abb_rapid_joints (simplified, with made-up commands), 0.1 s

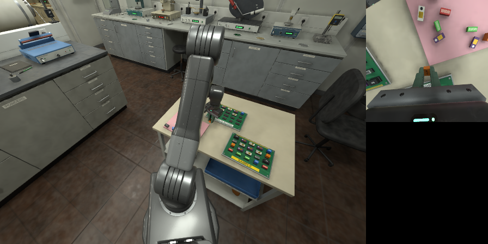R joints 23 50 88 0 42 -150, 497 -253 71, 0 0 -100, 80 61 0, 15. Torso joints 408. Base. Camera -90 -8 737, 66 -6 -75, -9 -100 0
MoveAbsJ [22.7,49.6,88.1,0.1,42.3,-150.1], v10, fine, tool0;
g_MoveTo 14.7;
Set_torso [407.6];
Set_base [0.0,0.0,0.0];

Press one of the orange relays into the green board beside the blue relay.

MoveAbsJ [27.2,52.0,81.3,0.1,46.8,-139.6], v300, fine, tool0;
g_MoveTo 0.0;
Set_base [-0.1,-0.1,0.0];
